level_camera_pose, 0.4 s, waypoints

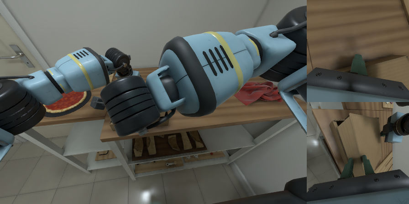R -50 270 244, -8 76 64, -8 -65 76, 28. L -107 337 492, 15 89 44, 95 -1 -31, 0. Base. Camera 375, 0 68 73, 100 0 0
R487568311492576564492435576028 L473584373515589544595499469000 B500500500

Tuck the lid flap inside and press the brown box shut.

R487571315492576564492435576028
